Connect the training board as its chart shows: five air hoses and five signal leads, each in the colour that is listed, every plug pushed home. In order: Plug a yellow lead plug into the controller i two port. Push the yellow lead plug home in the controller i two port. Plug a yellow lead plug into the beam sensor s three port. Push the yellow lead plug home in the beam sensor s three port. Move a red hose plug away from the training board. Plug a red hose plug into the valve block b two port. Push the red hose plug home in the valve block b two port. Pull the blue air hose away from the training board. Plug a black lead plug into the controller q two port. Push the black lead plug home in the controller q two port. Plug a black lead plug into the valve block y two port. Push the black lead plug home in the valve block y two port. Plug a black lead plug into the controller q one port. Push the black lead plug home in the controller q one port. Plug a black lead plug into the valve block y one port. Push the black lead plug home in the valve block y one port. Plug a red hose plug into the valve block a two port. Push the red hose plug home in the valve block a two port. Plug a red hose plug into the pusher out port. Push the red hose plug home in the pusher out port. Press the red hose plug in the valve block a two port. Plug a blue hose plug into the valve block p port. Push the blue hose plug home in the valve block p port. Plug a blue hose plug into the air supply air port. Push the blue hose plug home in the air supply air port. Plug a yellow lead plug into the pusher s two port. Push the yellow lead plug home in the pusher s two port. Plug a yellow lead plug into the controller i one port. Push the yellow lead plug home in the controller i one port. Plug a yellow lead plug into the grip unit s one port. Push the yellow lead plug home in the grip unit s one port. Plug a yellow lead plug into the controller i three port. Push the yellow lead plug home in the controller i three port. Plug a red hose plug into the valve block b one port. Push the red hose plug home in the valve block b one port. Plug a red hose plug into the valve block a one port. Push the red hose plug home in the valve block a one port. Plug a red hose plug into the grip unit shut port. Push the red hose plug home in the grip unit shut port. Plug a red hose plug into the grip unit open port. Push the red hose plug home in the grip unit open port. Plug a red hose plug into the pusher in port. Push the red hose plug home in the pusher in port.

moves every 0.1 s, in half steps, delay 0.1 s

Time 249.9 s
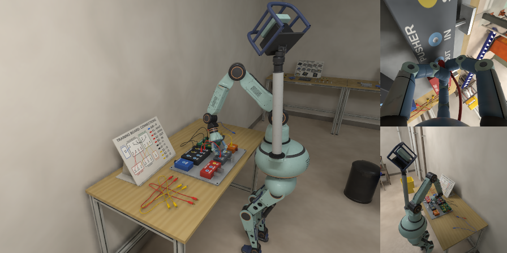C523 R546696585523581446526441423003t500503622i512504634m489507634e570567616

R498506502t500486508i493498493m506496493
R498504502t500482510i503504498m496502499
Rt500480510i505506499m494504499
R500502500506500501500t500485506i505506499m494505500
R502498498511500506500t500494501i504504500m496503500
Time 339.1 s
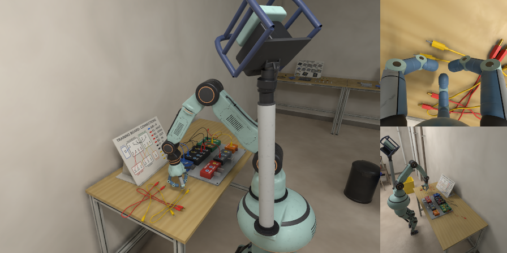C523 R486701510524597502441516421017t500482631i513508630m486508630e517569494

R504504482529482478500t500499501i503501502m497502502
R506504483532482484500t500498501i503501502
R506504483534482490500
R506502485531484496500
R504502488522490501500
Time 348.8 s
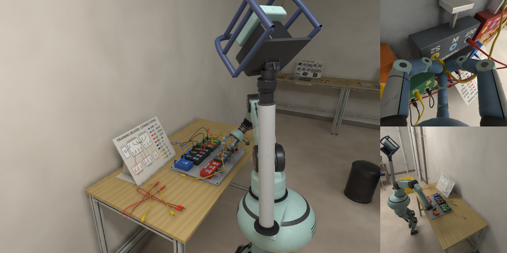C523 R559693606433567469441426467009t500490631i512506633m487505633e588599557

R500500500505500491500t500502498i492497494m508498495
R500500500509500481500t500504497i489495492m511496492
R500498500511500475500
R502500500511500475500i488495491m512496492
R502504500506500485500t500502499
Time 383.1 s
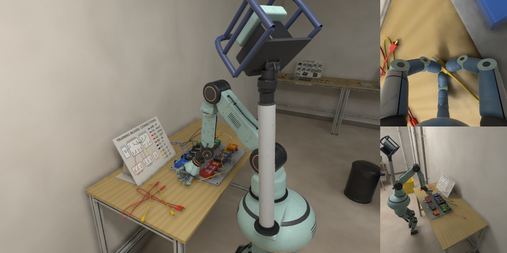C523 R485711539444583508582556488011t500487630i513506632m488505632e530574521

R498486500
R500470500t500502500i492498496m507498496
R500458500
R500450500
R500450500i492498495
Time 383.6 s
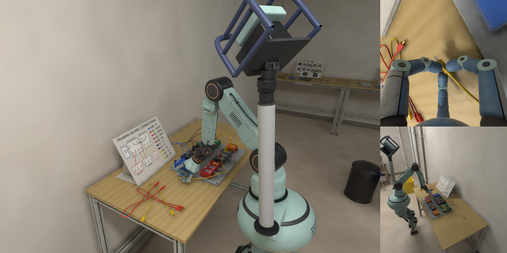C523 R485704539444583508582556488010t500489631i512506632m487506632e534567516

R500460502m508498495
R500472500
hold
R500496500
Rm508499495
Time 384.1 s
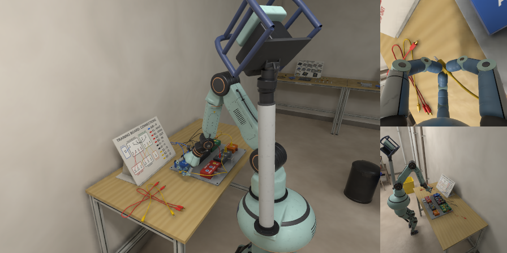C523 R485696539444583508582556488010t500489631i512506632m487506632e538562512

hold
R500496500502500500500i491497494m510498494
R500472502506492501500t500504498i487495490m513496491
R501442504514480500500
R510420515528464500500m514496491
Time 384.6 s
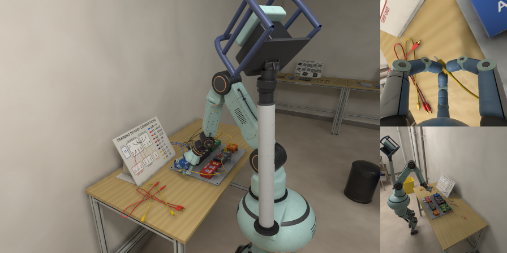C523 R485690539444582509582557497009t500490630i512506632m487506632e541557508

R518412529538450499500i486495490
R526416550547440498500t500502499m514496490
R535426569553434497500t500501500i487496490
R545444585555434497500t500500501m513497491
R551460598555436495500
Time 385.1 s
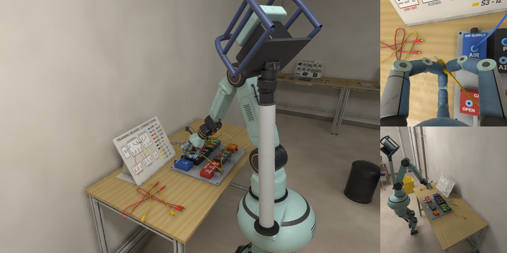C523 R493669554439578513566541563008t500491629i512506632m488505632e555549502

R554478606553438495500
R557490613553440495500i487497490
R559498615553442495500t500499501m514498490
R559500613553446495500m514498491
R559502613555446493500t500504498i489494493m512495492
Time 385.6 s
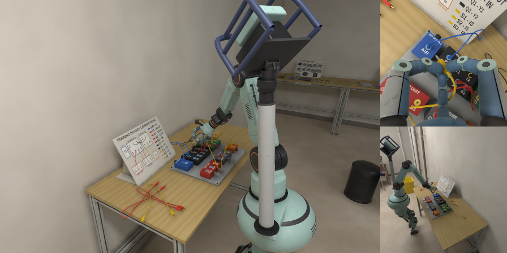C523 R509665585435574515519497598009t500490630i512507631m487505632e561555517

R558500611555446493500i489494493m513495492
R559500613559444494500t500506497i489493492m514496491
R557502613562444492500i489493492m513500493
R555518604564442490500t500496504i504502504m498504503
R548534591564442490500
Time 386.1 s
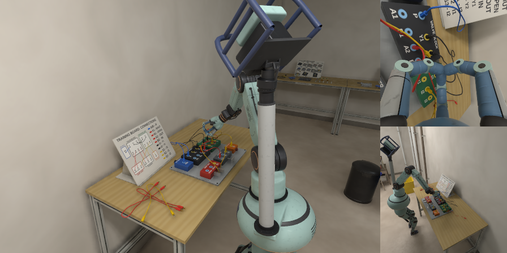C523 R525667614430569519468446578000t500493629i506504630m491501630e569568536

R539552574562446490500
R527556552554458491500m500503501
R511532522529480496500
Ri501500500
R498498498
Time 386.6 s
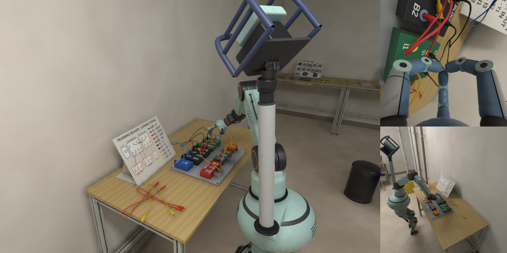C523 R531676626428566521445427541007t500489632i510506633m490505632e573579546

hold
R500500500500500500500
R500486500
R500466500
R501462504508492497500
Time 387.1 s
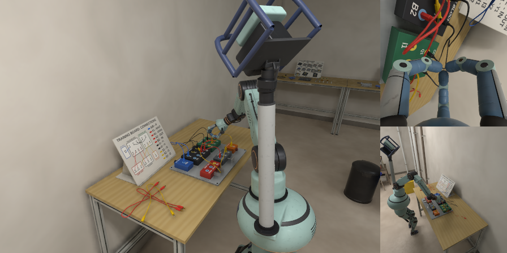C523 R531674626428566522446427541007t500489633i510506633m490506632e573578545

R504474513523480495500
R506512517529476496500
R506560513525480495500
R503570506517488496500
R502552502508494499500
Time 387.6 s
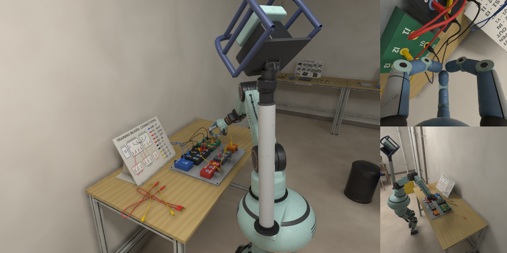C523 R532679629427565522437424516007t500489633i510506633m490506632e574582548

R500542500
R500556500
R500550500
R500526500
hold
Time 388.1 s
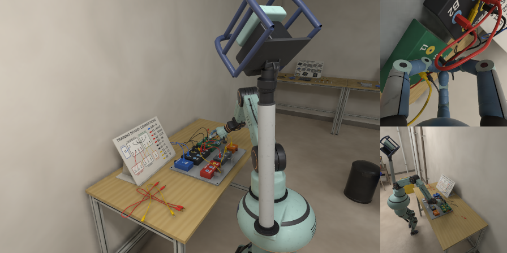C523 R532690629427564522438423515007t500489633i510506633m490506632e574589552

hold
hold
R502498500t500498500i501500500m499501500
R504488503t500492500i506503500m493504500
R505476509
R508462517i505503500
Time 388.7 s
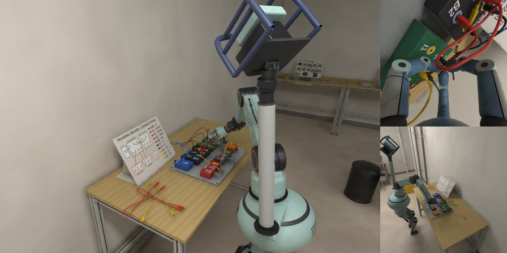C523 R533688629427564523437423515014t500484633i513507633m487508632e575588552

R511450526
R514442532
R516432534
R511426520
R506426497501498496500
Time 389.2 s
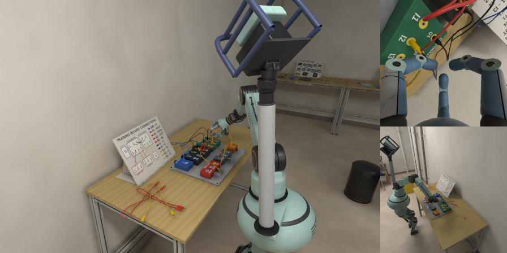C523 R536675636427564522437424515022t500481632i516509633m483510632e577585550

R493436463504492482500
R481452431506484469500
R474472420505480460500
R472484420504478458500
R472496422502478458500
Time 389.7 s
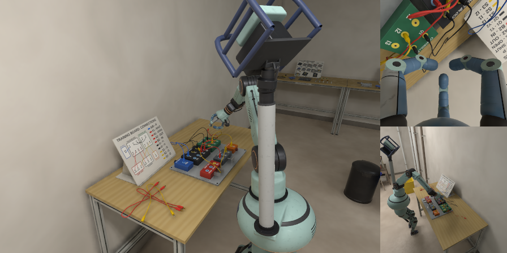C523 R533660622441579518420440504022t500481633i516509633m483510632e570566534

R474504424502476458500
R476508426499476460500
R476512426497476459500
R474518424495474459500
R475522428493474463500
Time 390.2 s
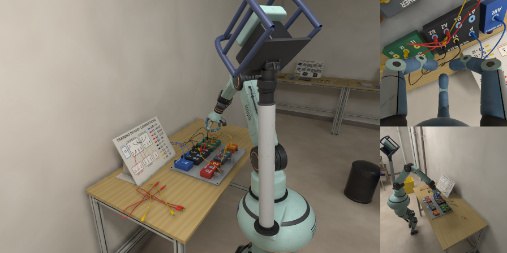C523 R528662604468594510406470487022t500481633i517510633m483510632e562559524

R480522441494480471500
R486518458495486479500
R484524451493484477500
R481530443493480475500
R487522460496486483500
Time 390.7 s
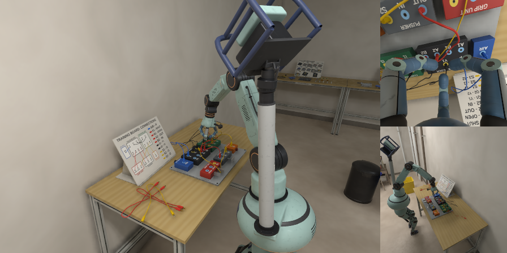C523 R523669586496600501405496468022t500481633i517509633m483510632e552558518

R496506485
hold
hold
R514504484
R529508464
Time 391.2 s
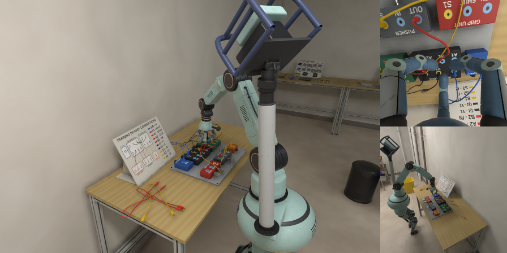C523 R522670582500600500407500464022t500481633i517510633m483510632e552557517

R546510446
R551510438
R544508445
R532508458
R536510456
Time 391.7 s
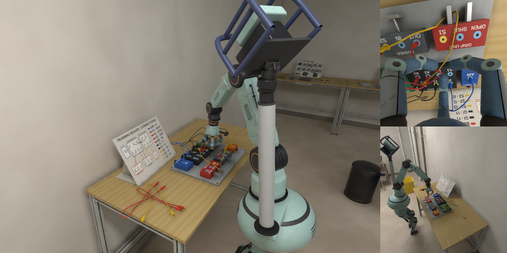C523 R534673569500600501407500464022t500481633i517509633m483510632e557551508

R541508451
R529504466
R510502487
hold
hold
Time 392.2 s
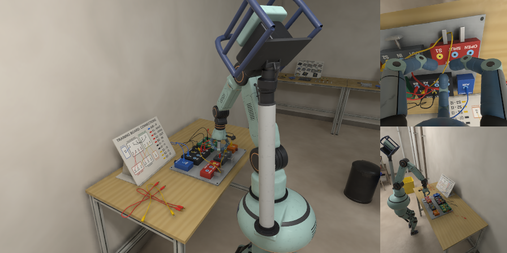C523 R540674560500600500407500464022t500481633i517509633m483510632e560548504

R488508496
R475518493
R463528491
R457534488
R455536490
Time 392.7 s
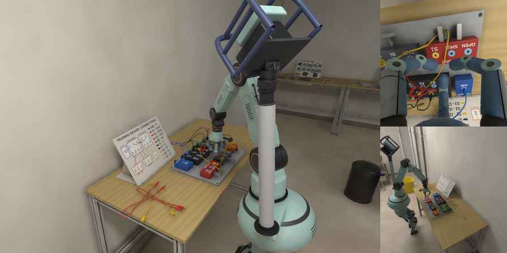C523 R534679559501600500407501464022t500481633i517509633m483510632e556551507

R455536492
R454536500
R455536508
R461534523
R469528538
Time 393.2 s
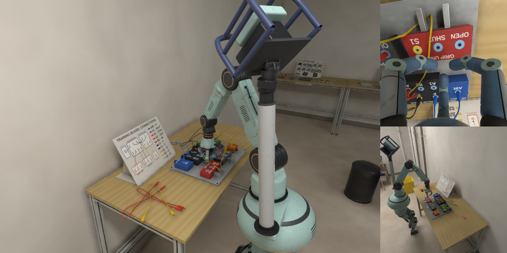C523 R522689559501600500407501464022t500481633i517510633m483510632e547558514

R479524550
R491520553
R505518553
R514518548
R512518530
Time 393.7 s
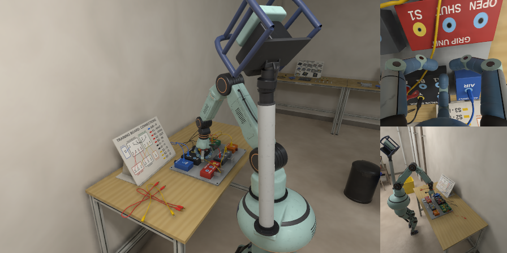C523 R519695573501600500407500464022t500481633i517509633m483510632e545566524

R507518511
R502524502
R500530500
R500522500
hold
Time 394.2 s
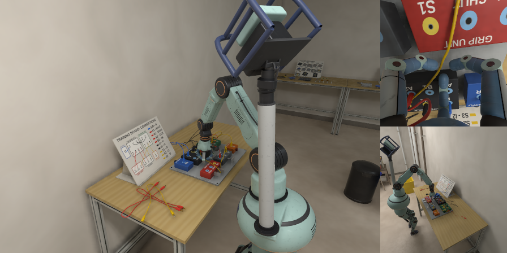C523 R520701575500600500407500464022t500481633i517509633m483510632e543570528

Rm500500501
hold
Rt500505500i496498500m504498501
R502494502
R503490504t500505500i496497500m504498500
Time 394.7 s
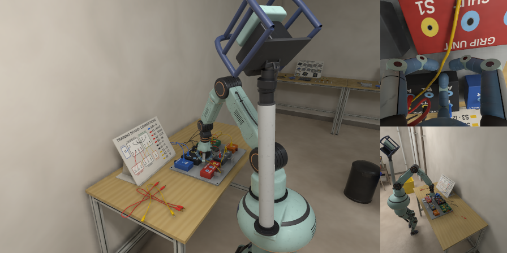C523 R520701575500600500407500464016t500484633i514508633m486508633e544570527

R504492503t500504500i496497500m505497500
Rt500504500i496497500m505497500
R500500500t500504500i495498500m505497500
Rt500505500i495498500m505497499
Rt500505500i495497500m506497499
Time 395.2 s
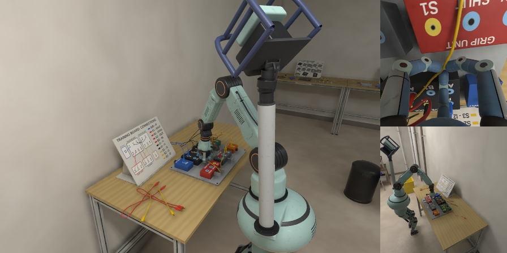C523 R521700576500600500407500464005t500489633i509505634m491505634e544569527

Rt500506500i494497499m506496499
Rt500502498i497498497m503498497
Rt500506496i492495494m508495494
Rt500510493i488492490m513493490
R500500498t500511493i485491489m515491489
R503496492m514492489
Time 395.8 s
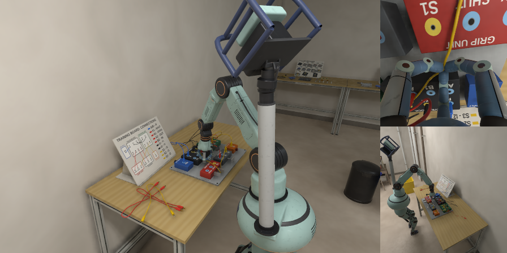C523 R521700576500600500407500464001t500492633i508505634m493505634e544569527

R508492483t500510493i486492489
R513488476
R518488470
R521490466
R521490466
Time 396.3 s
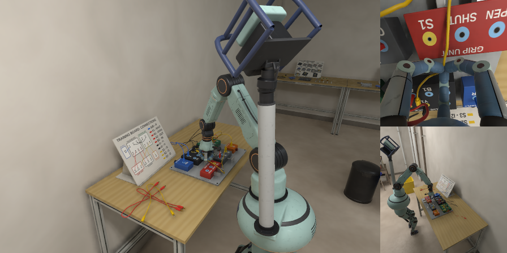C523 R524698570500600500407500464000t500493633i507504634m495504633e546564523

R523492467498500500500
R522494469
R522492469
R522490471
R517492478
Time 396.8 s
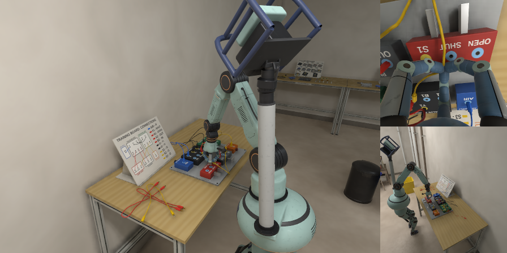C523 R530696561500600500407500464000t500493633i507504634m495504633e550559518

R512496487
R510496487
R512496485
R510496489
hold
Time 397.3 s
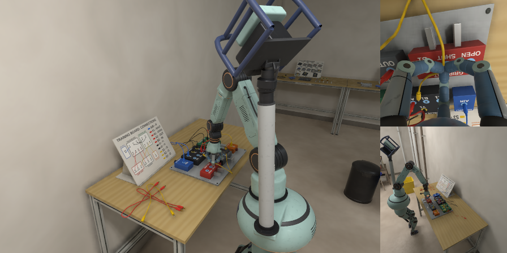C523 R534694557500600500407500464000t500493633i507504634m495504633e551557515

hold
hold
R498482498
R499460494
R497440490
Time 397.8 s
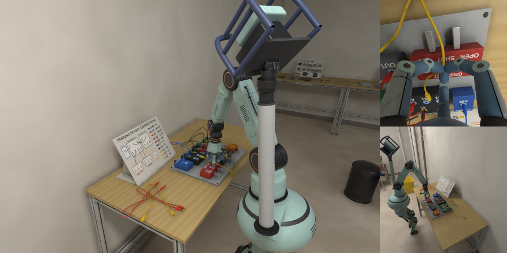C523 R534693557500600499407500464000t500493633i507504634m495504633e552556514

R496430485502496500500
R489428478500484500500
R482430471500472500500
R476444469500460500500
R472458466500452500500
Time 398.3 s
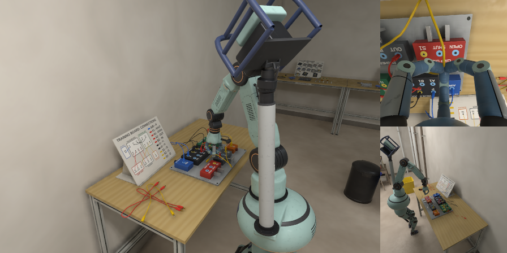C523 R531673551500600501413500451000t500493633i507504634m495504633e559546497

R470468466498448500500
R472478468498450500500
R470486470500448500500
R470490468500448500500
R472494470498448500500i487492490
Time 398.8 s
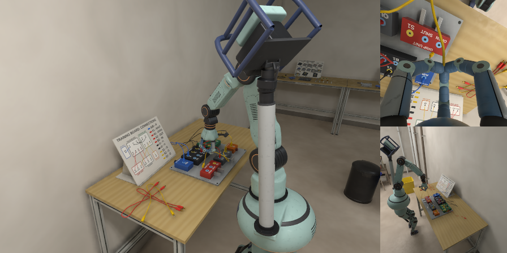C523 R523666542500600501446501416000t500493633i507505633m495504633e560544490

R471500474498450500500
R471504474500450500500
R471506474500448500500
R471506474500448500500
R471506476498452502500
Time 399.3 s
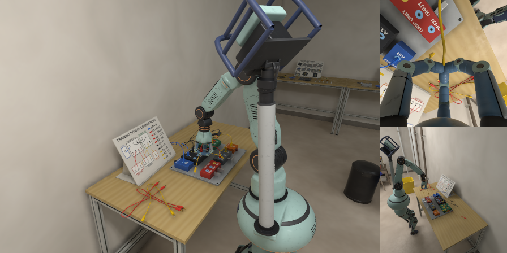C523 R515667534501600501492501400000t500493633i507505633m495504633e558544488

R478506481498464502500
R487504488500476500500
R487504488500478500500
R486504486500476502500
R491502491500482502500m511493490
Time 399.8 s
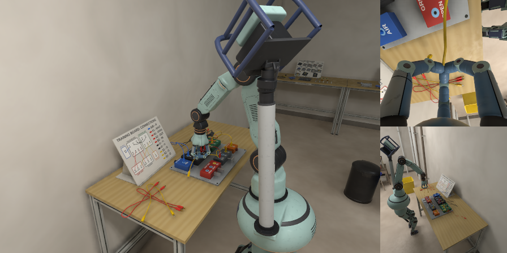C523 R510668530500600500522500402000t500493633i507505633m495504633e556545488

hold
R500500500
hold
hold
hold
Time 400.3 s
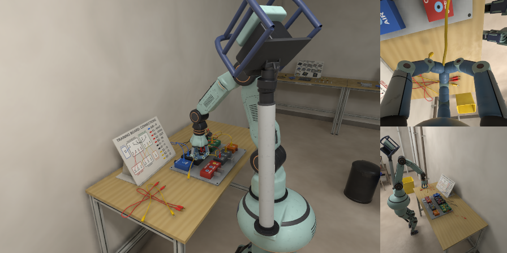C523 R509668529500600500527500404000t500493633i507505633m495504633e556545488

hold
hold
hold
hold
hold
